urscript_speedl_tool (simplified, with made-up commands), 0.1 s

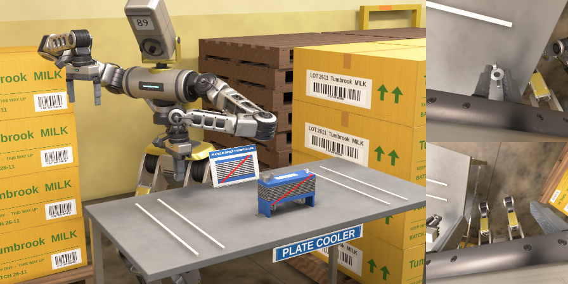R -448 330 1879, 0 100 0, -85 0 52, 110. L -125 577 1784, 0 100 0, -48 0 88, 20. Base. Camera 658, 0 25 97, 100 2 0

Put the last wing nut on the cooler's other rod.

right: speedl(in_tool([0.000, 0.000, 0.000, 0.00, 0.00, 0.00]), a=5)
right: rq_move(0)
left: speedl(in_tool([-0.105, -0.128, -0.035, -0.01, 0.02, -1.35]), a=5)
left: rq_move(237)
set_base([0.000, 0.000, 0.00])
